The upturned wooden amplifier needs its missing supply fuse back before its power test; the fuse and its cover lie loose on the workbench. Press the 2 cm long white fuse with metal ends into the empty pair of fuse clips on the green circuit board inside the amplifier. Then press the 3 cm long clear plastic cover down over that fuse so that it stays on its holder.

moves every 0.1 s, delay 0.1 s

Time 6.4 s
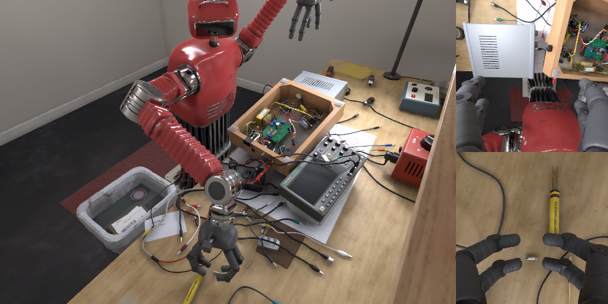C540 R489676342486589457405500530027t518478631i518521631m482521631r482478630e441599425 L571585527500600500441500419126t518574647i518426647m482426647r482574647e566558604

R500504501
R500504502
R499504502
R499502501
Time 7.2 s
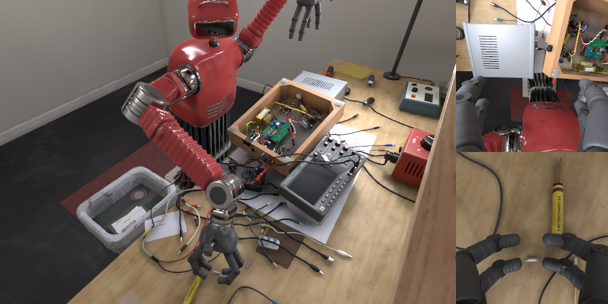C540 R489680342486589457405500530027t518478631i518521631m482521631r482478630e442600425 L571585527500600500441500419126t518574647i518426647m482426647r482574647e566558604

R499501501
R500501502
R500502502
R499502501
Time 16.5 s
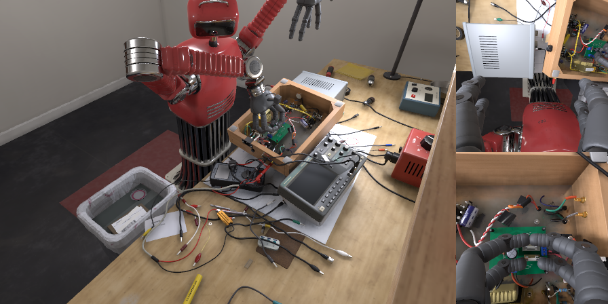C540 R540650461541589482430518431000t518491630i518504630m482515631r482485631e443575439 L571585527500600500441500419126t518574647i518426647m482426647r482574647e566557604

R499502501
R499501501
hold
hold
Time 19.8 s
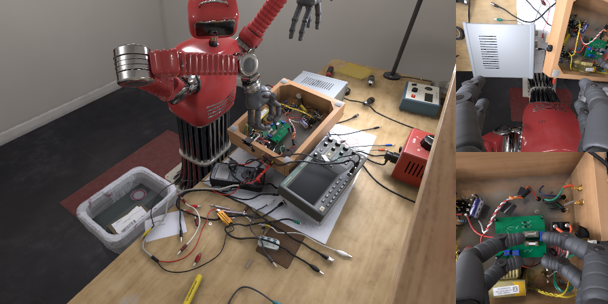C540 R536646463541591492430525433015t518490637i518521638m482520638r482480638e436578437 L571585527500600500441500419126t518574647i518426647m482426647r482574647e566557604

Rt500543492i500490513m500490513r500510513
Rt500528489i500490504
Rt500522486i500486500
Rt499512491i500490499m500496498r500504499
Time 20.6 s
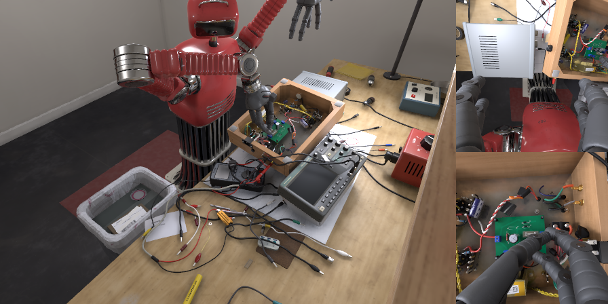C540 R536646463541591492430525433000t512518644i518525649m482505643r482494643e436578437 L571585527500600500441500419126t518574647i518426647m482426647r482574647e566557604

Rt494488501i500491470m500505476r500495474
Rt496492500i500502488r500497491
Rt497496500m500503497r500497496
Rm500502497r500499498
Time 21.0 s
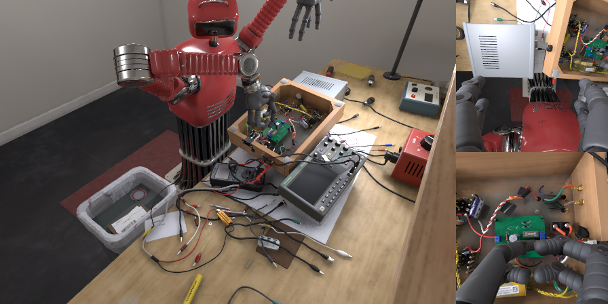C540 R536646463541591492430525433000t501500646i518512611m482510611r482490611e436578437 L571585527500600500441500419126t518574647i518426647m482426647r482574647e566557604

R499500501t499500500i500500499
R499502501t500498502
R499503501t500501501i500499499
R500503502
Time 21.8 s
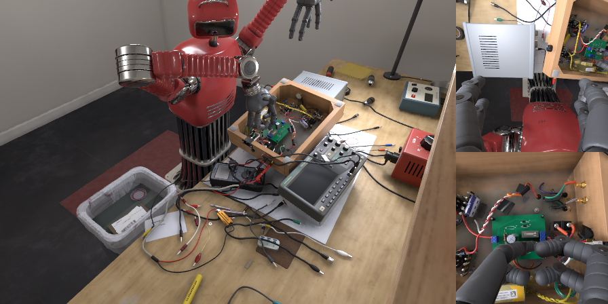C540 R536648464540591492430525433000t500500647i518511608m482511609r482489608e437578437 L571585527500600500441500419126t518574647i518426647m482426647r482574647e566557604

R499502502
R500502502e505504497
R500503501
R499504501t500499500
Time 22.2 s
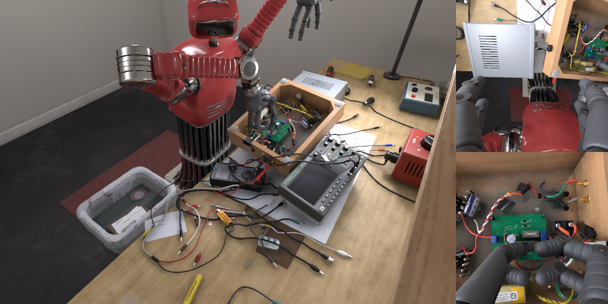C540 R536649464541591492430525433000t500501646i518511608m482511609r482489608e438579437 L571585528500600500441500419126t518574647i518426647m482426647r482574647e566558604

R499505501
R499507501
R499508501t500498501
R499508501t500497502
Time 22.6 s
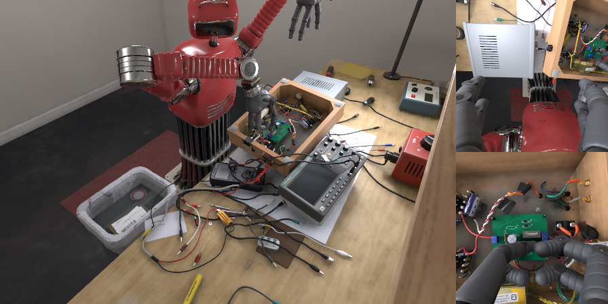C540 R537650464542591492430526433000t500502645i518511608m482511609r482489608e438579436 L571585528500600500441500419126t518574647i518426647m482426647r482574647e566558604

R499510501
R499511501
R498512501
R498514500t499495503
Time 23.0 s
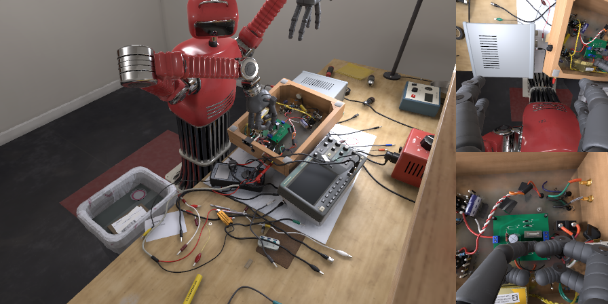C540 R537650465542590491431526433000t501503645i518511608m482511609r482489608e439579437 L571585528500600500441500419126t518574647i518426647m482426647r482574647e566558604

R500499499500500500500t499494503
Rt499493504
Rt499493503
R499501502
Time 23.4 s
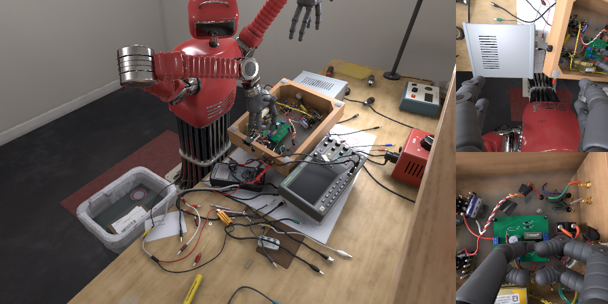C540 R537649464542590491431526433000t500501646i518511608m482511609r482489608e438578437 L571585527500600500441500419126t518574647i518426647m482426647r482574647e566558604

Rt499494503
hold
R499501501
R499498501
R498493500
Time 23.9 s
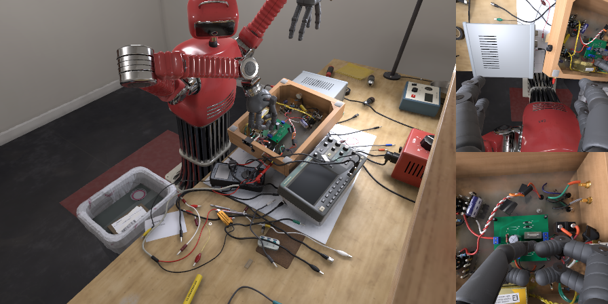C540 R537649464542590491431526433000t500501647i518511608m482511609r482489608e438578437 L571585527500600500441500419126t518574647i518426647m482426647r482574647e566558604

R497484498t500494502
R496476496t500501499
R495473495t501504498
R495474495t501505498
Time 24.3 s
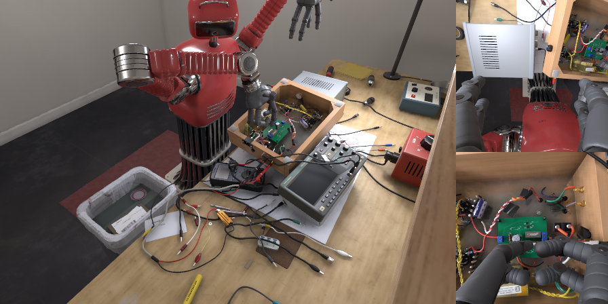C540 R536643463542590491431526433001t500495649i518511608m482511609r482489608e435578438 L571585527500600500441500419126t518574647i518426647m482426647r482574647e566558604

R496479496
R497485498t500502499
R499491500
hold
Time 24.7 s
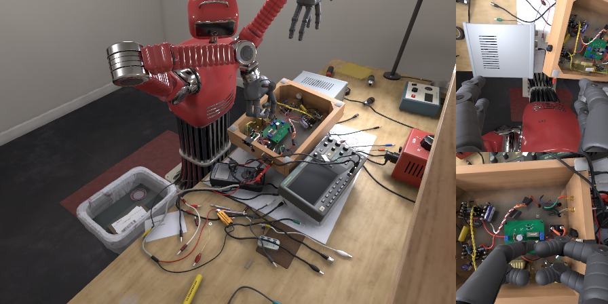C540 R535635461542590491431526433000t500500647i518511608m482511609r482489608e432577439 L571585527500600500441500419126t518574647i518426647m482426647r482574647e566558604

R499499500
hold
hold
hold
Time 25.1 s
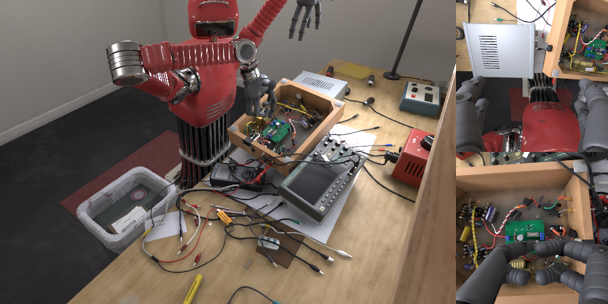C540 R535634461542590491431526433000t500500647i518511608m482511609r482489608e432577439 L571585527500600500441500419126t518574647i518426647m482426647r482574647e566558604

hold
hold
R500499501
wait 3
Rt501497501i500500503m500500503r500499503
Rt504481506i500508519m500508519r500492519
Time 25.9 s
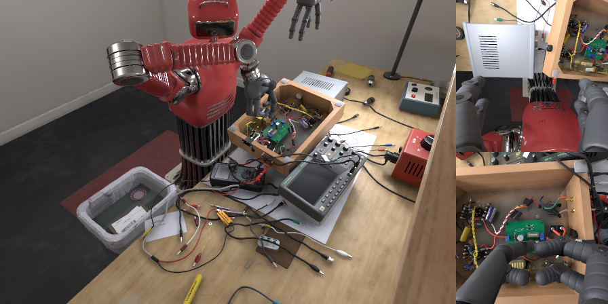C540 R535634461542590491431526433000t500500647i518511608m482511609r482489608e432577439 L571585527500600500441500419126t518574647i518426647m482426647r482574647e566558604

Rt510456507i500530536m500530536r500469536
Rt514440501i500553534m500553534r500447534
Rt512451496i500550519m500550519r500450519
hold
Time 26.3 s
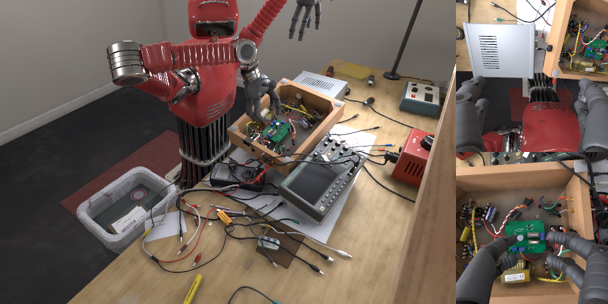C540 R535634461542590491431526433064t510459654i518539644m482539644r482461644e432577439 L571585527500600500441500419126t518574647i518426647m482426647r482574647e566558604

Rt505485495i500514498m500514498r500486498
Ri500507498m500507498r500494498
Rr500496499
R498498497t500502499i500498499m500498499r500502499
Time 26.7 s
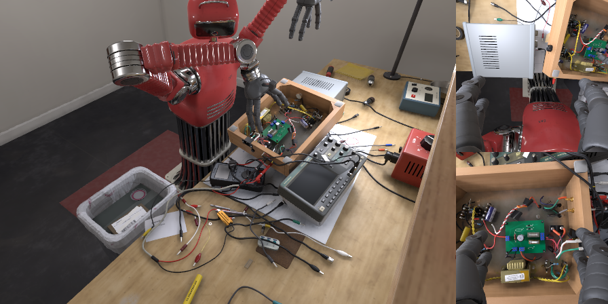C540 R535634461542590491431526433126t518428647i518571647m482572647r482428647e432577439 L571585527500600500441500419126t518574647i518426647m482426647r482574647e566558604

R498496490t500507500i500493500m500493500r500507500
R497493481t500510500i500490500m500490500r500510500e497511492
R496491471t500510500i500490500m500490500r500510500
R494490461t500508500i500489500m500490500r500510500
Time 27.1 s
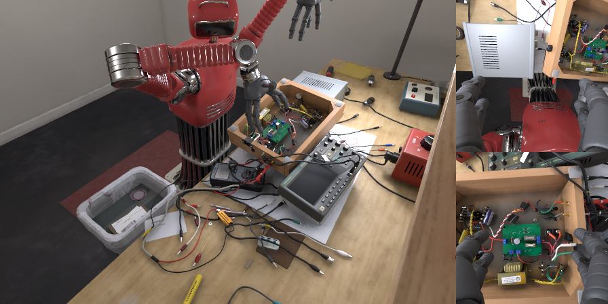C540 R534633457542590491431526433116t519434647i518566647m482566647r482434647e430579437 L571585527500600500441500419126t518574647i518426647m482426647r482574647e566558604

R493490454498499501500t500507500i500489500m500490500r500511500
R492490448497498501500t500506500i500489500m500489500r500511500
R491492443496498501500t500506500i500489500m500489500r500511500 L499499501
R491493441495498501500t500506500i500489500m500489500r500511500
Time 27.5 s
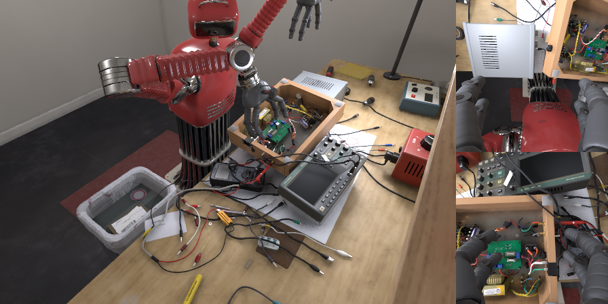C540 R532629437541591491432524431093t519444647i518552647m482554647r482447647e425586434 L571585527500600500441500419126t518574647i518426647m482426647r482574647e566557604

R491495442495497502500t500507500i500488500m500489500r500512500e501512493
R490498443494497502500t500508500i500488500m500488500r500512500e503512493
R489501441494497502500t500509500i500488500m500488500r500512500
R489504441494497502500t500509500i500489500m500488500r500512500
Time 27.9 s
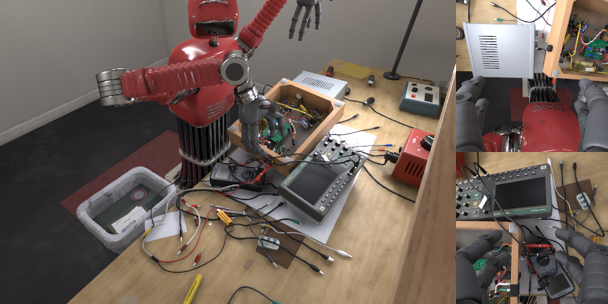C540 R527628411540591486434518427071t518452647i518539647m482540647r482461647e423592431 L571585527500600500441500419126t518574647i518426647m482426647r482574647e566558604

R489507443494497501500t500508500i500495500m500495500r500505500
R489511444494497501500t500509500i500495500m500495500r500505500
R490515445494497501500t500510500m500497500
R490521447494497502500t500501499m500497499
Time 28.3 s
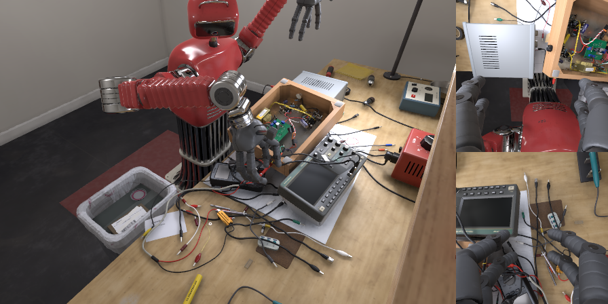C540 R522632386538590481438511422051t518463647i518530647m482531647r482470647e425595429 L571585527500600500441500419126t518574647i518426647m482426647r482574647e566558604

R490527449494497501500t500504499i500492498m500491498r500508498e513515491
R490532454494497501500t500503500i500499500m500499500r500501500
R491536461495498501500t500503500i500498500m500498500r500502500
R493537469497499500500t500506499i500495499m500495499r500505499
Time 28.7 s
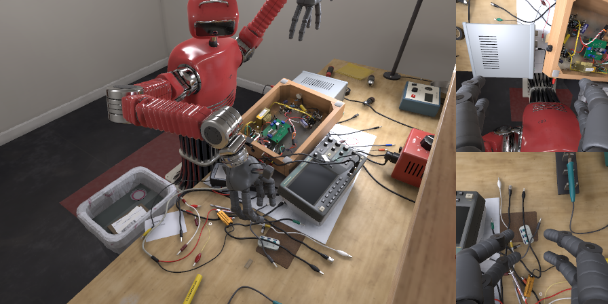C540 R518644363537590476441503419039t518469646i518524646m482524646r482476646e429601426 L571585527500600500441500419126t518574647i518426647m482426647r482574647e566557604

R495536479t500502500i500503500m500502500r500498500
R496532486498500500500
R497526492i500505501r500495501
R498517496
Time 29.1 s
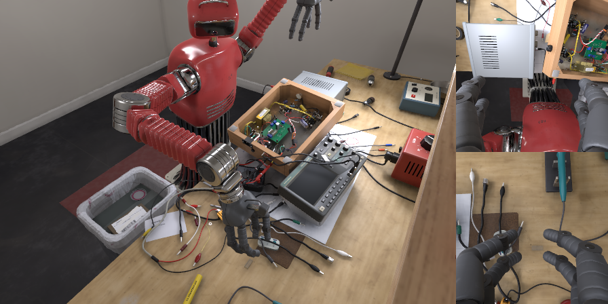C540 R515660352537589474442500418037t518473646i518525646m482525646r482475646e432606424 L571585527500600500441500419126t518574647i518426647m482426647r482574647e566557604

R499510498
R499505500
R499501501
hold
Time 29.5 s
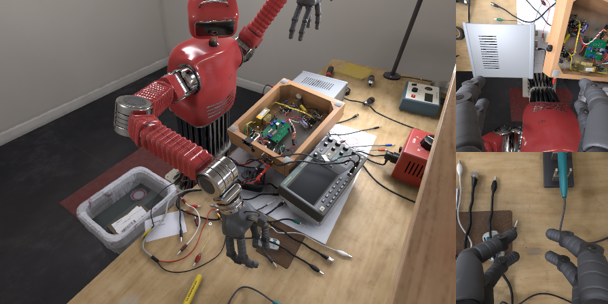C540 R515666351537589474442500418039t518472647i518527647m482527646r482473647e432608423 L571585527500600500441500419126t518574647i518426647m482426647r482574647e566557604

hold
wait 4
R499502501t500501500i500499500r500501500
R498507500t500504499i500494498m500495499r500507498
R497514499501501499500t500501500i500499500m500500501r500501500
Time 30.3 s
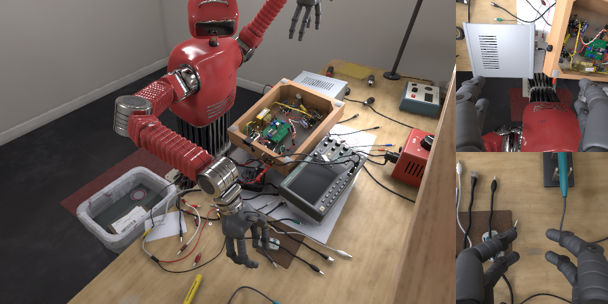C540 R515666351537589473442500418039t518472647i518527647m482527646r482473647e432608423 L571585527500600500441500419126t518574647i518426647m482426647r482574647e566557604

R497518500t500503499i500496499m500497499r500504499
R498515500t500499501i500502501m500501501r500498501
R499511501
R499506501
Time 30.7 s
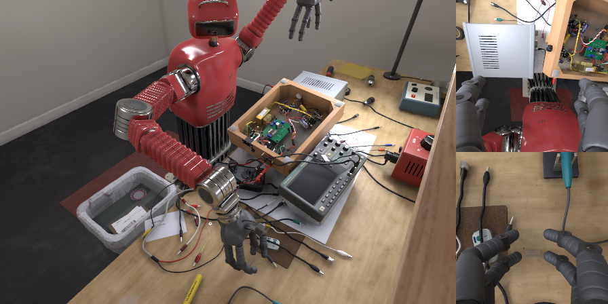C540 R514674350537589474441501419033t518475646i518524646m482525646r482476646e432611422 L571585527500600500441500419126t518574647i518426647m482426647r482574647e566557604

R499503501
Rr500499500
hold
Rt500502500i500499500m500498500r500501500
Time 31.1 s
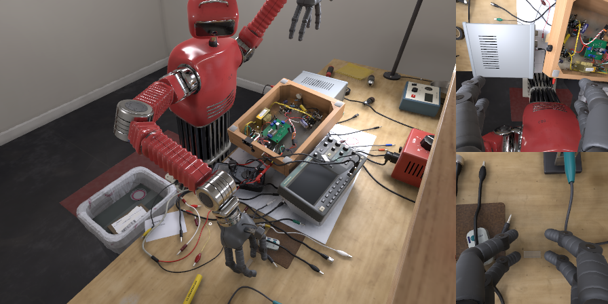C540 R514676350537589474442501419036t518474647i518526647m482526647r482474647e432612422 L571585527500600500441500419126t518574647i518426647m482426647r482574647e566557604

hold
Rt500502500i500498500m500498500r500502500
Rt500505500i500495500m500495500r500505500
Rt500506500m500494500r500505500
Rt500506500i500495500r500505500
Rt500506500i500495500m500494500r500505500
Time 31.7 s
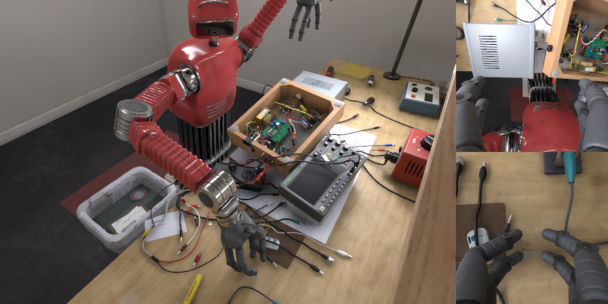C540 R514676350537589474442501419025t518480647i518521647m482520647r482479647e432612422 L571585527500600500441500419126t518574647i518426647m482426647r482574647e566557604

Rt500506500i500495500m500494500r500505500
Rt500506500i500495500m500499500r500502500
Rt500506499i500495500r500500499
Rt500506500i500495500r500499500
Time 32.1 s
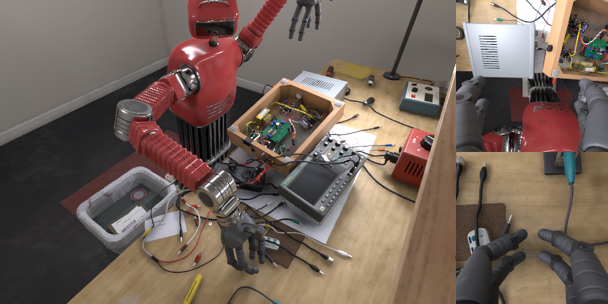C540 R514676350537589474442501419012t518488647i518516647m482517647r482482647e432611422 L571585527500600500441500419126t518574647i518426647m482426647r482574647e566557604

Rt500505500i500495500
Rt500505500i500495500
Rt500504500i500495500
Ri500495500
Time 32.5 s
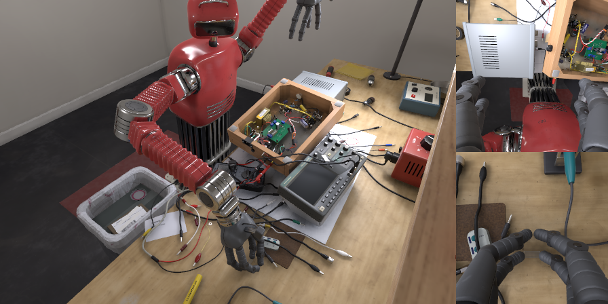C540 R514676350537589474442501419000t519494647i518510647m482518647r482481647e432612422 L571585527500600500441500419126t518574647i518426647m482426647r482574647e566557604

Ri500495500
R499498501t500504498i500495497m500494498r500506498
R499497501m500493498e503504499
R499494501i500496497m500494498
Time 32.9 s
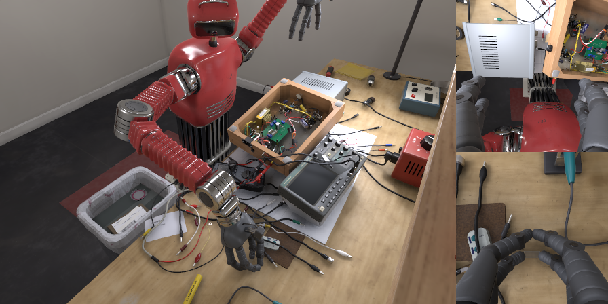C540 R514676350537589474442501419000t519495647i518508647m482516646r482483646e432612422 L571585527500600500441500419126t518574647i518426647m482426647r482574647e566557604

R499491501t500504498i500495498m500496499r500504499
R500486501
R499483501
R499482501
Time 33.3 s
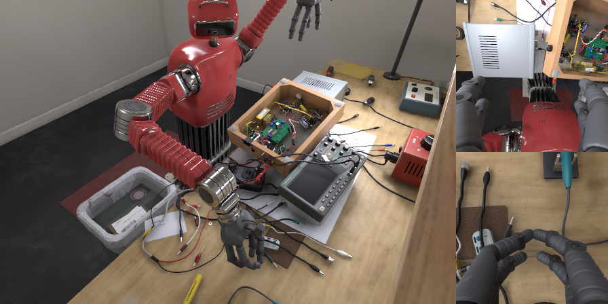C540 R514672350537589474442501419000t519496646i518508646m482514646r482484646e432611422 L571585527500600500441500419126t518574647i518426647m482426647r482574647e566558604

R499486501
R499491501
hold
Rt500503499
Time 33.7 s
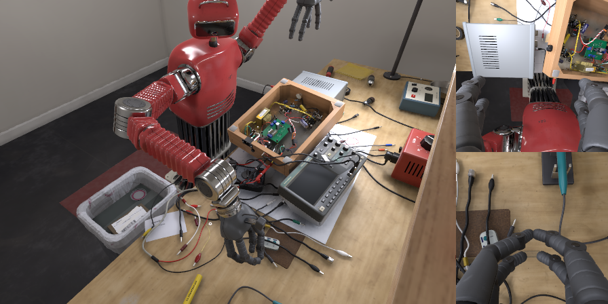C540 R514667350537589474442501419000t519496646i518508646m482514646r482484646e432610423 L571585527500600500441500419126t518574647i518426647m482426647r482574647e566558604

R499498501i500495498
hold
R499497501
R500490502t500503498
R500481504
R500471507500501500500
R501462512501501500500t500502499
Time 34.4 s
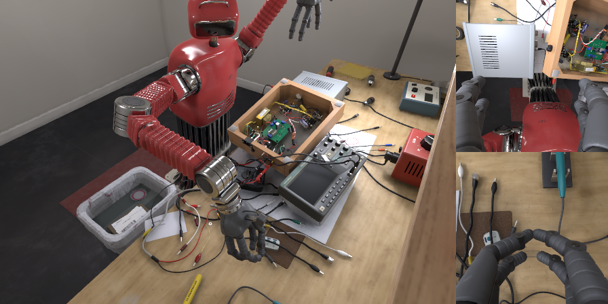C540 R515664351537589474442501419000t519496646i518508646m482514646r482484646e432608423 L571585527500600500441500419126t518574647i518426647m482426647r482574647e566558604

R503454520502501499500i500496498
R504451528503502499500
R506452537503503499500e497485506
R508456544503503499500
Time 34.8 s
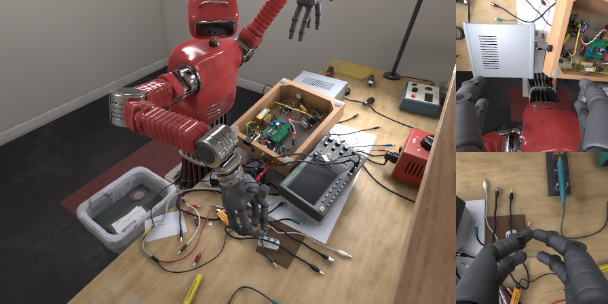C540 R516645359538589475440503420000t519495646i518508646m482514646r482484646e430601426 L571585527500600500441500419126t518574647i518426647m482426647r482574647e566558604

R509461550504503498500
R509465555505503498500
R509473558505503498500
R510479561505503498500
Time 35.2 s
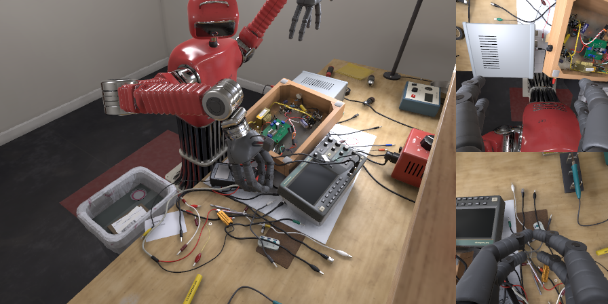C540 R520629379539589478436509424000t519495646i518508646m482514646r482484646e425595429 L571585528500600500441500419126t518574647i518426647m482426647r482574647e566558604

R510486561504503497500e498492504
R510491562504503497500e500493503
R510496563505503497500e502491504
R511499563505503498500e505488505
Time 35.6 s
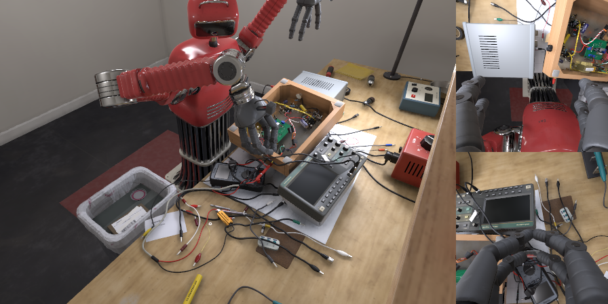C540 R526622406541589481433516428000t519495646i518508646m482514646r482484646e422591432 L571585527500600500441500419126t518574647i518426647m482426647r482574647e566557604

R511505563504503498500
R511509562504503498500
R510514557503502498500
R509518553503501498500
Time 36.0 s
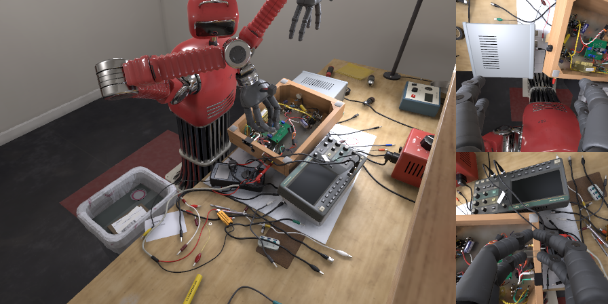C540 R531625433543589484430522432000t519495646i518508646m482514646r482484646e424585435 L571585527500600500441500419126t518574647i518426647m482426647r482574647e566557604

R508521547e518489504
R507521539e520491503
R506522530e520492502
R504520521e517495501
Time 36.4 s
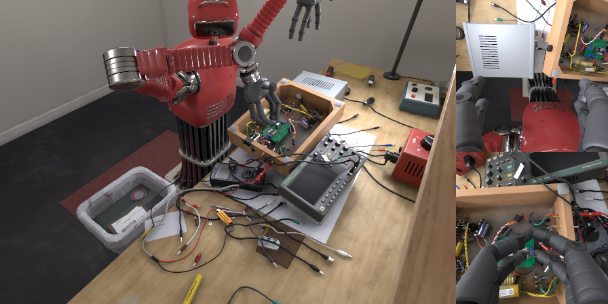C540 R536634453545588485429524433000t519495646i518508646m482514646r482484646e431579437 L571585527500600500441500419126t518574647i518426647m482426647r482574647e566558604

R502517514t500502499
R502513508
R501508504i500497499
R500504502
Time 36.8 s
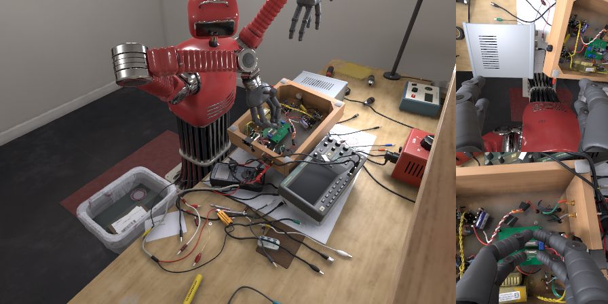C540 R538642460545588485430524433000t519495646i518508646m482514646r482484646e435578438 L571585527500600500441500419126t518574647i518426647m482426647r482574647e566558604

hold
hold
hold
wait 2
R499499500
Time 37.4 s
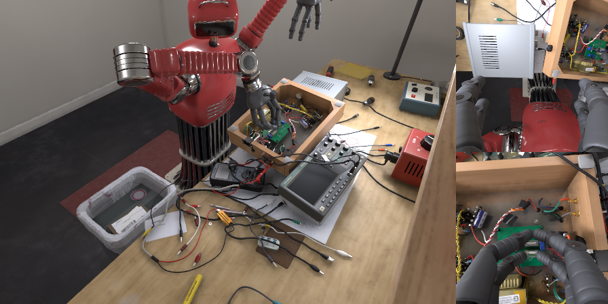C540 R538643460545588485430525433000t519495646i518508646m482514646r482484646e436578438 L571585527500600500441500419126t518574647i518426647m482426647r482574647e566558604

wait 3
R499499501
R499501502
R500503502
R500503501
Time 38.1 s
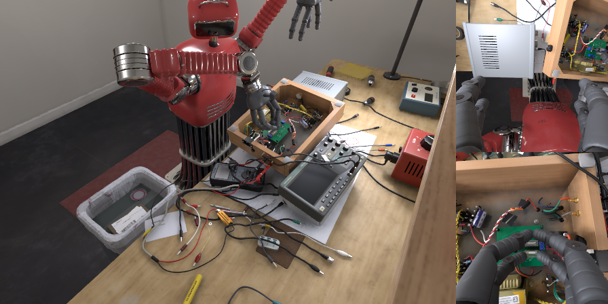C540 R538644460545588485430525433000t519495646i518508646m482514646r482484646e436578438 L571585527500600500441500419126t518574647i518426647m482426647r482574647e566558604

R499502501
R499501501
R500501502
R500501502
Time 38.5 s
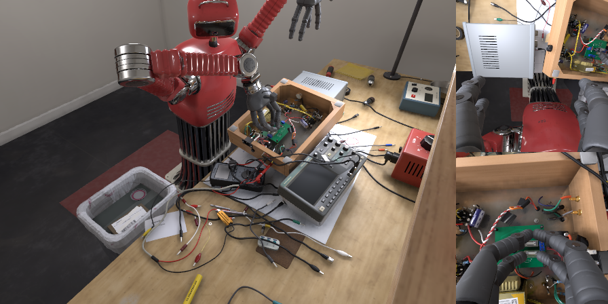C540 R538646460545588485430525433000t519495646i518508646m482514646r482484646e437578437 L571585527500600500441500419126t518574647i518426647m482426647r482574647e566558604

R500502501
R499502501
R499501501
R499501501
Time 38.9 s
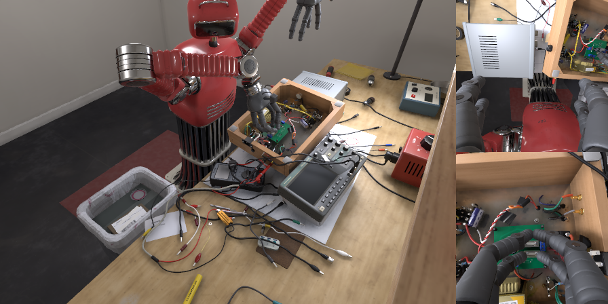C540 R538647461545588485430525433000t519495646i518508646m482514646r482484646e437578437 L571585527500600500441500419126t518574647i518426647m482426647r482574647e566558604

R500502502i500496499
R500503502
R500504502i500496498
R500506502
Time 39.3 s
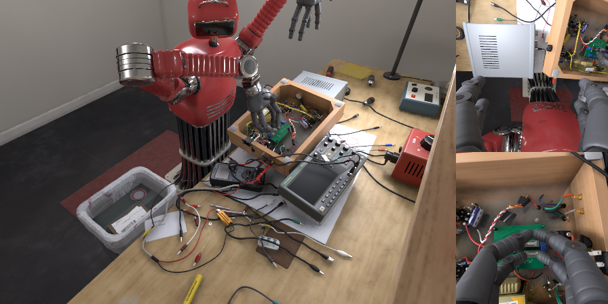C540 R538647461545588485430525433000t519495646i518508646m482515646r482485646e438578437 L571585527500600500441500419126t518574647i518426647m482426647r482574647e566558604

R500506502
R500507502
R500509502
R500499500
R499499500
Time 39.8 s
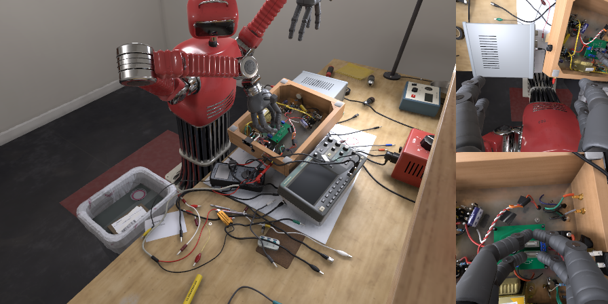C540 R539648461545588485430525433000t519495646i518508646m482515645r482484645e438578437 L571585528500600500441500419126t518574647i518426647m482426647r482574647e566558604

hold
L498498501
hold
hold
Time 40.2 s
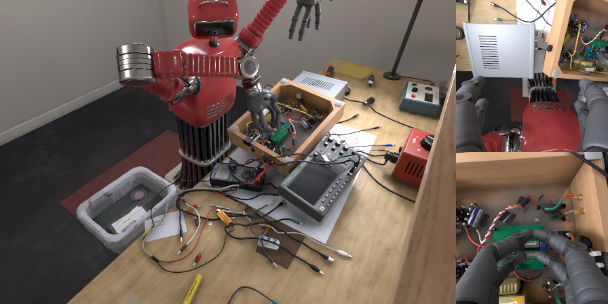C540 R539647461545588485430525433000t519495646i518508646m482514646r482484646e438578437 L571585527500600500441500419126t518574647i518426647m482426647r482574647e566558604

R499499501
R499497501
R498496501
R498496500
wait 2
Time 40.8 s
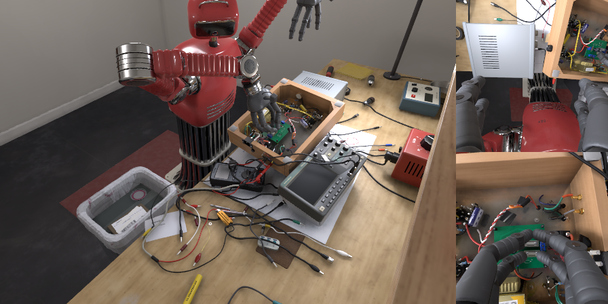C540 R538647461545588485430525433000t519495646i518508646m482514646r482484646e437577438 L571585527500600500441500419126t518574647i518426647m482426647r482574647e566558604

R500498501
hold
Rt500491501i500505501m500500502r500501502
Rt500488501i500509501m500504502r500497502
